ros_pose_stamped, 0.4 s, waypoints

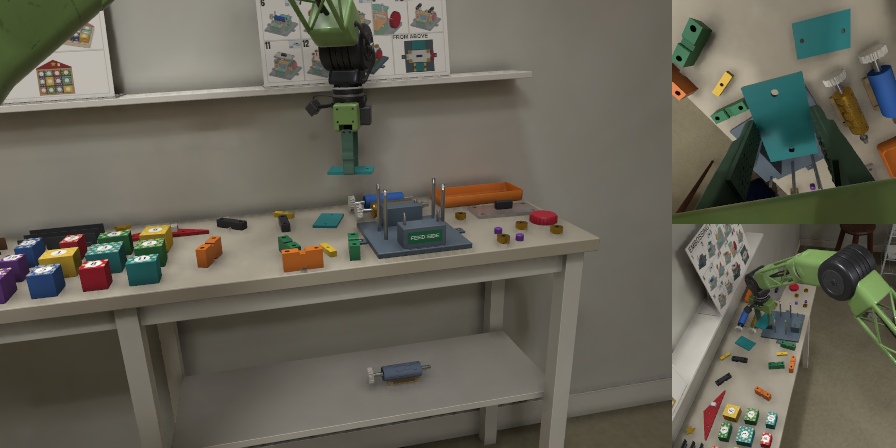R 1049 8 143, 0 0 -100, 97 23 0, 55. Base. Camera 50 -381 382, 87 38 -32, 38 -92 -5
pose: {position: {x: 1.0486, y: 0.0077, z: 0.1429}, orientation: {x: -0.620, y: -0.785, z: -0.001, w: 0.003}}
gripper: {position: 0.0547}
base: {forward: 0.0000, left: 0.0000, turn_left: 0.000}

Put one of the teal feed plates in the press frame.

pose: {position: {x: 1.1062, y: -0.0671, z: 0.1216}, orientation: {x: -0.499, y: -0.866, z: -0.001, w: 0.001}}
gripper: {position: 0.0449}
base: {forward: 0.0000, left: 0.0001, turn_left: 0.000}
